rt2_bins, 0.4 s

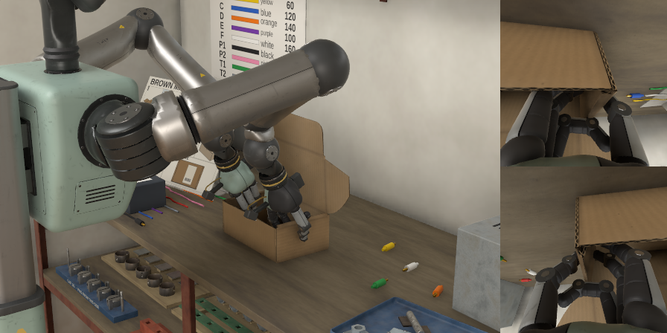R 534 -107 908, 44 -2 -90, 6 100 1, 13, tips 0 -9 146, 23 30 148, 0 22 148, -23 -24 92. L 548 110 897, 43 9 -90, -1 99 10, 5, tips 0 16 148, 23 -6 142, 0 -6 147, -23 25 82. Base. Camera -546 -1417 1591, 56 77 -30, 81 -59 -1

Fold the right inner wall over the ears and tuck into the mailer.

0 128 129 125 116 129 121 255 128 128 128 128 128 128 128 128 128 128 128 127 128 128 128 128 128 128 255 128 128 128 128 128 128 128 128 128 128 128 128 128 128 128
